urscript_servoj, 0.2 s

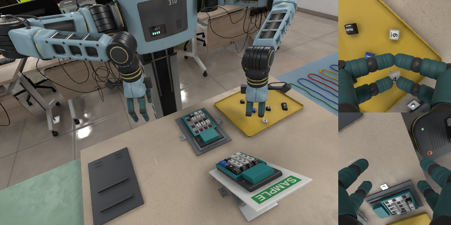R joints 117 64 -117 130 -83 81 88, 369 -215 134, 0 0 -100, -90 43 0, 70, tips 19 -43 131, 19 43 131, -19 43 131, -19 -43 131. L joints 92 35 -107 95 -100 77 15, 513 162 47, 13 13 -98, 69 -73 -1, 0, tips 19 6 108, 19 -7 109, -19 -10 110, -19 10 110. Torso joints 700. Base. Camera 817 -248 543, -67 18 -72, 39 91 -13
servoj([2.0432, 1.1084, -2.0454, 2.2697, -1.4412, 1.4055, 1.5444]) # right
rq_move(96) # right
set_thumb([0.019, -0.043, 0.131]) # right
set_index([0.019, 0.043, 0.131]) # right
set_middle([-0.019, 0.043, 0.131]) # right
set_ring([-0.019, -0.043, 0.131]) # right
servoj([1.6114, 0.6142, -1.8730, 1.6583, -1.7426, 1.3372, 0.2683]) # left
rq_move(255) # left
set_thumb([0.019, 0.006, 0.108]) # left
set_index([0.019, -0.007, 0.109]) # left
set_middle([-0.019, -0.010, 0.110]) # left
set_ring([-0.019, 0.010, 0.110]) # left
set_torso([0.700])
set_base([0.000, 0.000, 0.0000])

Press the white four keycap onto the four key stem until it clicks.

set_thumb([0.019, -0.044, 0.131]) # right
servoj([1.6060, 0.5415, -1.8624, 1.6945, -1.7564, 1.3254, 0.1818]) # left
rq_move(254) # left
set_index([0.019, -0.006, 0.107]) # left
set_middle([-0.019, -0.005, 0.107]) # left
set_ring([-0.019, 0.007, 0.107]) # left
set_base([0.000, 0.000, 0.0002])
